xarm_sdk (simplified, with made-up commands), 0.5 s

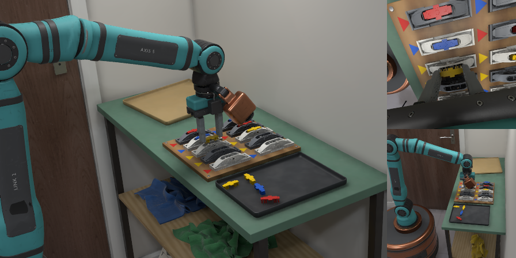R 624 84 60, 0 0 -100, 100 7 0, 43. Camera -30 -1305 761, 36 84 -40, 90 -43 -9
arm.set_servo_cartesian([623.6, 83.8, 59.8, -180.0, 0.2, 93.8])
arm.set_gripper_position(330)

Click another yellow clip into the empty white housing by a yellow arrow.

arm.set_servo_cartesian([622.7, 84.2, 51.5, -179.9, 0.2, 93.3])
arm.set_gripper_position(253)
